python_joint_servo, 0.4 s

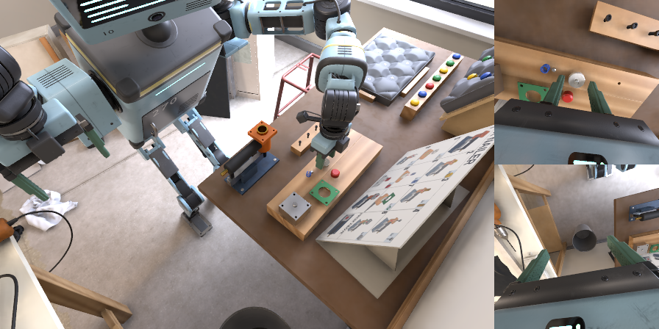R joints 38 132 24 113 -39 97 -147, 340 -344 363, 0 0 -100, 0 100 0, 110. L joints 131 31 -104 90 99 -81 57, 561 161 72, -1 0 -100, 0 100 0, 45. Torso joints 347. Base. Camera 787 -312 768, -45 37 -82, 71 69 -8
right.servo_j([0.659, 2.302, 0.420, 1.966, -0.687, 1.688, -2.568])
right.gripper.move(0.110)
left.servo_j([2.286, 0.546, -1.813, 1.564, 1.726, -1.421, 0.990])
left.gripper.move(0.045)
torso.move(0.347)
base.move(0.000, 0.000, 0.000)

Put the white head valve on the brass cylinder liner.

left.servo_j([2.267, 0.543, -1.818, 1.565, 1.710, -1.405, 0.994])
